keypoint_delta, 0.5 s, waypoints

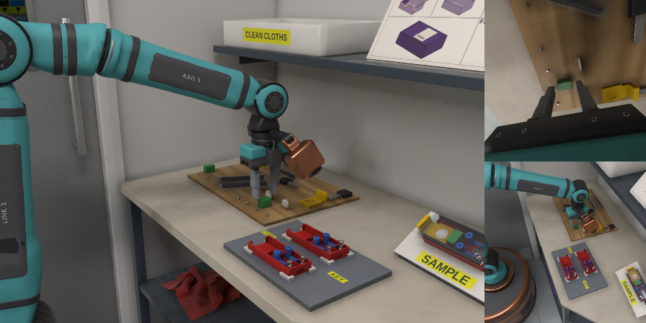R 47 434 1105, 0 100 0, 85 0 53, 42. Camera 482, -1 31 95, 100 2 0

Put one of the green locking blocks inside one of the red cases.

R500512500500500500500500500
